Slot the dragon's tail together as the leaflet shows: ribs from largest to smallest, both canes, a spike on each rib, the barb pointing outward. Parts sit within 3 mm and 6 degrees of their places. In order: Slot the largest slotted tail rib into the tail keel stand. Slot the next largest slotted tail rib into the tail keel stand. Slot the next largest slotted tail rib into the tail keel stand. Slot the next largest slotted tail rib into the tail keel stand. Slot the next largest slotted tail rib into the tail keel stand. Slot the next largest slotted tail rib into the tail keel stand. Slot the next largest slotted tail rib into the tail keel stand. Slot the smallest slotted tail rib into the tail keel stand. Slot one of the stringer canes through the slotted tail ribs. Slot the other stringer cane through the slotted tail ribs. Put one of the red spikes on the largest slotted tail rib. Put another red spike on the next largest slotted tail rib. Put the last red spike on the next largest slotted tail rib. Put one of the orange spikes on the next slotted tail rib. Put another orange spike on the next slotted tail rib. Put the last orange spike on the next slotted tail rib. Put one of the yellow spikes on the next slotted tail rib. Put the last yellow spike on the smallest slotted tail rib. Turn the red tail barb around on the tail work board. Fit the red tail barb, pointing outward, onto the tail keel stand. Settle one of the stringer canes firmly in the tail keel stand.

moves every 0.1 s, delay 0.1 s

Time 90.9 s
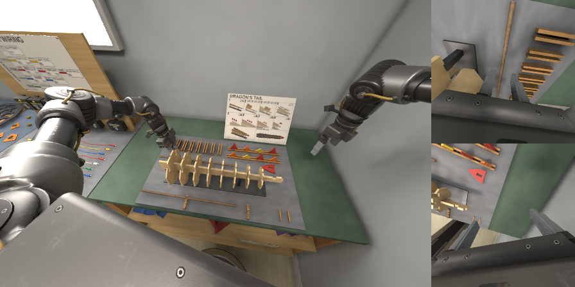C548 R615612346500600500591500542110e618523286 L445660382525597496521499598032e398558341

L501524500499496499500
L500511500
L501504499
hold
hold
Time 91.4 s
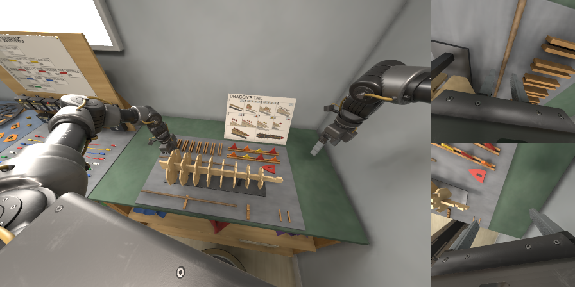C548 R615612346500600500591500542110e618523286 L446669382526597495515501599032e401565341

hold
L500503500
L501508500
L501513499
L501515499
L500514499
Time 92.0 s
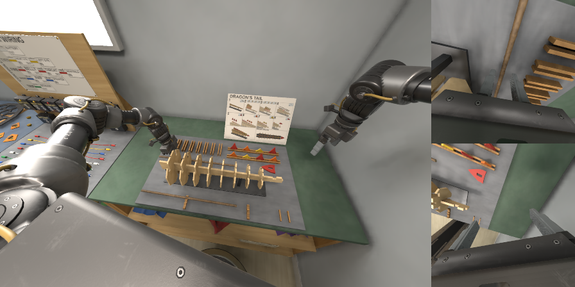C548 R615612346500600500591500542110e618523286 L446671382526597495515501599032e402567342

L500511499
L500506500
L500502500501500500500
L500500500
L500500500500500500468
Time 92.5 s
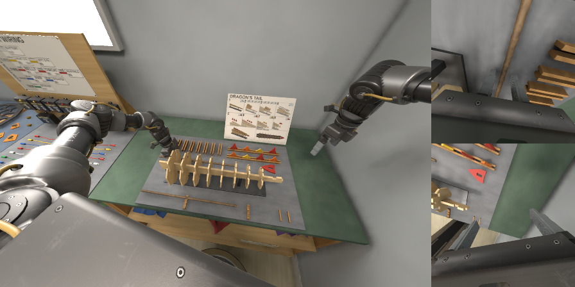C548 R615612346500600500591500542110e618523286 L446676382526597496515500599032e404570342

hold
hold
hold
hold
hold
